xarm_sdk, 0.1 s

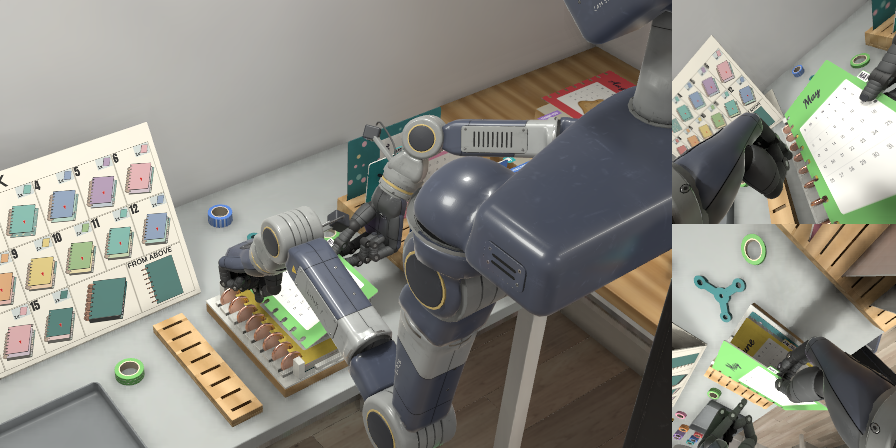R 534 31 926, 1 94 -34, 0 -34 -94, 0, tips 15 42 124, 23 54 125, 6 54 125, -10 42 56, -22 42 51. L 537 177 907, 0 0 -100, -100 0 0, 0, tips 21 -44 80, 18 -47 124, 6 -44 75, -10 -40 66, -22 -38 60. Base. Camera -526 851 2049, 62 -48 -62, -59 -81 3
right.set_servo_cartesian([533.9, 31.0, 925.9, -110.0, -0.2, -0.4])
right.set_gripper_position(0)
right.move_thumb(14.7, 42.0, 124.1)
right.move_index(23.2, 53.8, 125.4)
right.move_middle(6.0, 53.8, 125.0)
right.move_ring(-9.7, 42.1, 56.0)
right.move_little(-21.8, 41.7, 51.2)
left.set_servo_cartesian([536.7, 176.8, 906.9, -179.9, 0.0, -90.3])
left.set_gripper_position(0)
left.move_thumb(20.9, -44.0, 80.2)
left.move_index(17.6, -47.5, 124.5)
left.move_middle(6.1, -43.8, 74.5)
left.move_ring(-10.1, -40.4, 66.3)
left.move_little(-22.2, -38.5, 59.9)
base.move(0.0, 0.0, 0.0)

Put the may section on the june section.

right.set_servo_cartesian([534.4, 31.5, 921.7, -110.0, -0.1, -0.1])
right.move_thumb(16.9, 60.9, 116.4)
right.move_index(21.9, 45.6, 122.2)
right.move_middle(5.6, 45.7, 121.2)
right.move_ring(-9.7, 42.2, 55.8)
right.move_little(-21.2, 40.8, 52.0)
left.set_servo_cartesian([536.7, 176.8, 907.0, -179.9, 0.0, -90.3])
left.move_thumb(20.9, -44.1, 79.9)
left.move_index(17.6, -47.5, 124.7)
left.move_middle(6.1, -43.6, 74.8)
left.move_ring(-10.3, -40.7, 66.4)
left.move_little(-21.8, -39.3, 59.7)
base.move(0.0, 0.1, 0.0)
